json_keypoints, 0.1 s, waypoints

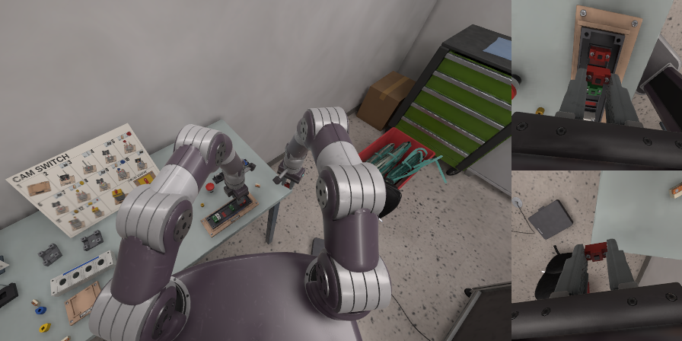R 484 -205 82, 1 0 -100, 64 77 1, 27. L 447 11 75, 0 0 -100, -86 -50 0, 27. Base. Camera 15 -10 894, 56 -7 -82, -12 -99 0
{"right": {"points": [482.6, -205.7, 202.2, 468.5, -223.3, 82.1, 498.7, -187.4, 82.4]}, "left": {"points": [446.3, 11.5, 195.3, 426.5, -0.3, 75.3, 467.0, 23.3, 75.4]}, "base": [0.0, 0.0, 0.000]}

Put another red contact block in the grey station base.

{"right": {"points": [482.7, -205.7, 202.0, 477.0, -213.2, 82.0, 489.9, -197.9, 82.1]}, "left": {"points": [446.3, 13.5, 162.4, 437.7, 8.4, 42.3, 455.3, 18.6, 42.4]}, "base": [0.4, -0.7, -0.001]}
